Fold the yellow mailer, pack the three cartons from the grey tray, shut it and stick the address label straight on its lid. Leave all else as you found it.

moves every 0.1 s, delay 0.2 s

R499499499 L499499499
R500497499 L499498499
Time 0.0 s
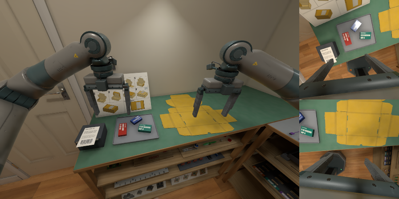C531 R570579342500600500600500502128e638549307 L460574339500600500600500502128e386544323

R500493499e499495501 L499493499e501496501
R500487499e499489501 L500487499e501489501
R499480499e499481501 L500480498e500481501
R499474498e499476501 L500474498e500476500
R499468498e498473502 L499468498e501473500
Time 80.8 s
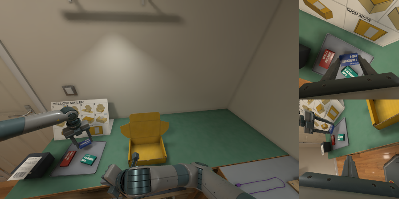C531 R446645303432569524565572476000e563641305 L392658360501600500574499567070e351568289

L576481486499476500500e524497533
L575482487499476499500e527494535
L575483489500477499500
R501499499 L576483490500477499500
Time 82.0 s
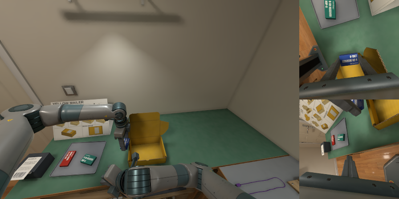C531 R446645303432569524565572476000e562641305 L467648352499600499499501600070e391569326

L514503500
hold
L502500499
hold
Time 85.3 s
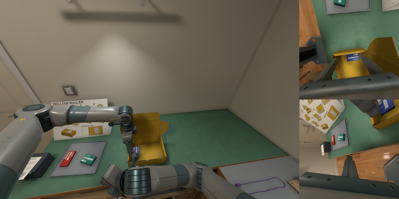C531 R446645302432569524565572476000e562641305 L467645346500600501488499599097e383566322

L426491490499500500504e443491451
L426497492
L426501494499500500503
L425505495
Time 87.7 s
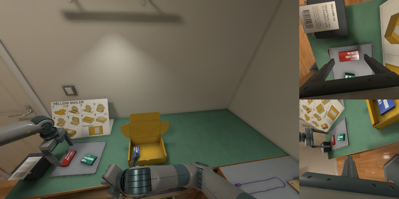C531 R446645303432569524565572476000e563641305 L367660343500600500490500600120e340568266

L501525499500502500500e504507510
L501532499e505509512
L501528499e504506510
L501517499e503505507
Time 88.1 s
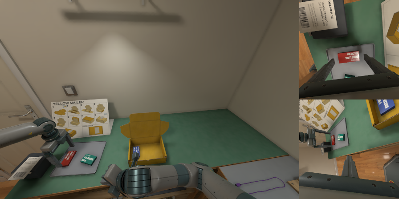C531 R446645303432569524565572476000e563641305 L367667343501600500492500600120e341569268

hold
hold
L501499499500500501467
hold
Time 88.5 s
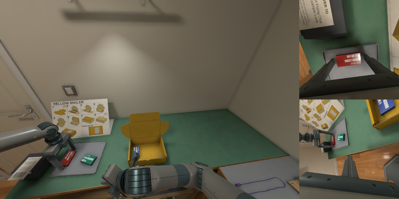C531 R446645303432569524565572476000e563641305 L367672343500600500492500600120e341570269

hold
hold
L501497499
L501487499
L501474499501500500490
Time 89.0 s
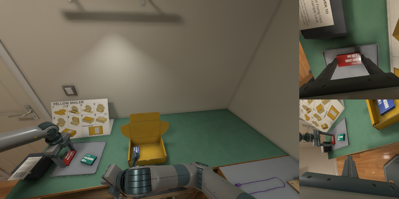C531 R446645303432569524565572476000e563641305 L367672343500600500492500600094e341570269

L501465499
L501464498
L501474498
L501486499
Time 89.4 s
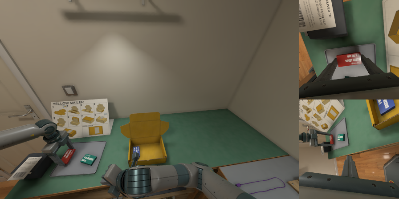C531 R446645303432569524565572476000e563641305 L367664343500600501492499600093e340568266

hold
hold
hold
hold
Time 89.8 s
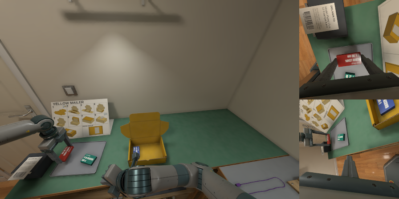C531 R446645303432569524565572476000e563641305 L367659343500600500492500600093e340567266

L527495500
L553492501
L574490502
L579489502499500500500e516499539
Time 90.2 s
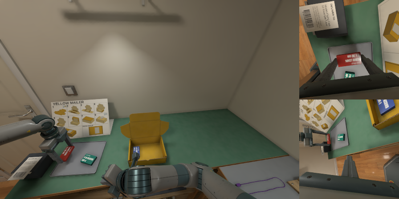C531 R447645303432569524565572476000e563641306 L374658343500600501492499600093e341567269

L580489502
L579488503500499499500
L579489503
L579488504
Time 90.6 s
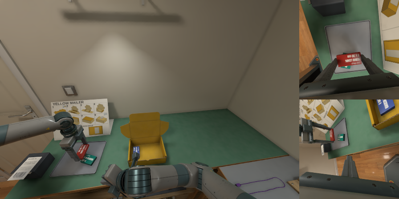C531 R446645303432569524565572476000e563641305 L401655344499600500492500600093e347567282

L580488504e538501554
L579488505e542501554
L580488506500499500500e546499554
L579489506e550501552
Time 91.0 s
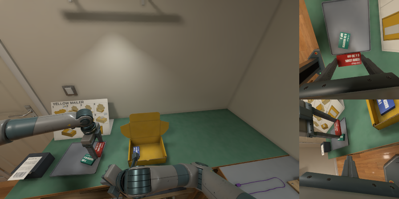C531 R446645303432569524565572476000e563641305 L427651346500600500491500600093e358568300

L579489506e556501551
L579490507e559500548
L579492507
L579493508500500499500
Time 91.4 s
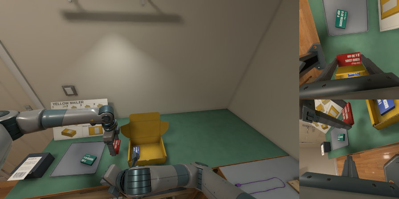C531 R446645303432569524565572476000e562641305 L454648348499600500490500600093e377568317

L578495508500499499500
L578498508
L579502507
L579506507
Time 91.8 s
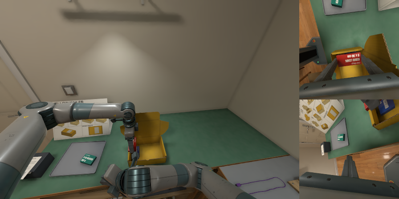C531 R446644303432569524565572476000e562641305 L480646351500600499489501599093e399568330

L574510507
L565512506
L547510504501499499500
L529507502e528504503
